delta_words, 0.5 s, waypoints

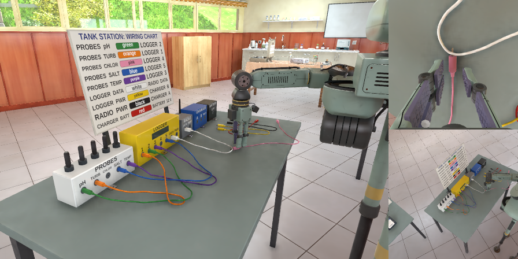R 177 400 976, 0 100 0, -43 0 90, 30. Base. Camera 436, 0 34 94, 100 0 0

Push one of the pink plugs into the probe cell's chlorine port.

R down 16 tipaway 0 B500500500
